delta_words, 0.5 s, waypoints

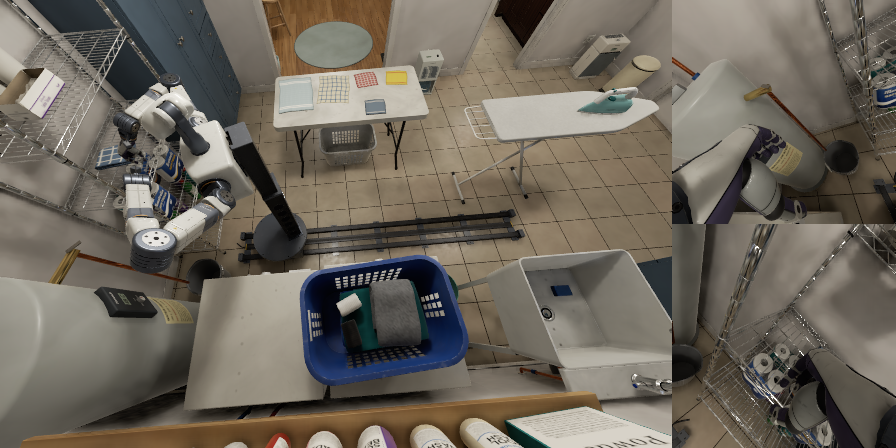R -1082 916 788, 1 100 0, -94 1 -33, 15, tips 15 25 124, 15 67 126, 6 43 74, -10 40 66, -22 39 59. L -814 823 405, 0 100 0, 91 1 42, 80, tips 15 1 124, 21 -94 126, 4 -95 126, -12 -95 121, -27 -94 108. Base. Camera 2010, -3 92 40, 100 4 0

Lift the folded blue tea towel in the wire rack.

R left 112 down 33 away 79 cw 4 close 6t500504500i500495499m500500498r500501499l500500500 L right 0 open 1t500501500i500500500m500500500r500500501l500498499 B500500500
